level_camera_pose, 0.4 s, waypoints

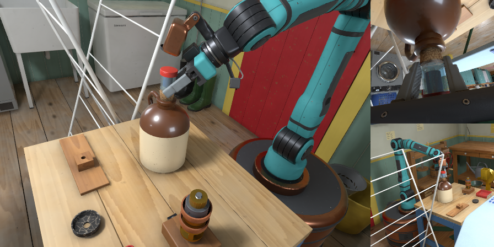R -12 255 528, -70 72 2, -3 0 -100, 35. Camera 1263, 6 56 83, 99 -10 0
R497564382430572502497500400035

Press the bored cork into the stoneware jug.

R496567382431572502497499400026
